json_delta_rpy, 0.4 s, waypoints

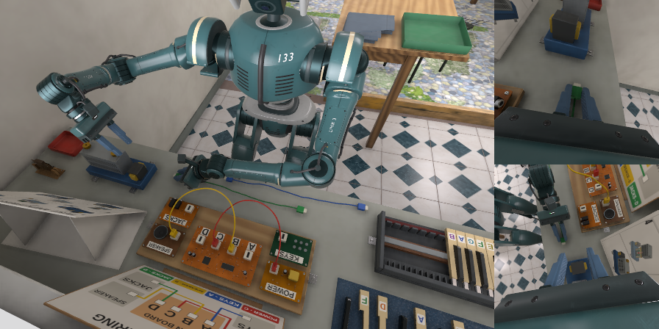R 425 -341 219, 0 50 -87, 100 0 0, 38. L 356 -246 18, 0 -82 -58, -100 0 1, 19. Base. Camera 768 203 770, -56 -24 -79, -34 94 -5

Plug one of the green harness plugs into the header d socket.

{"right": {"position": {"x": 0.1, "y": -0.2, "z": -0.2}}, "left": {"position": {"x": 14.6, "y": 16.7, "z": 113.5}, "rotation": {"roll": 0.7, "pitch": 2.9, "yaw": 1.8}, "grip": 0.08}, "base": {"forward": -0.1, "left": -0.2, "turn_left": 0.0}}
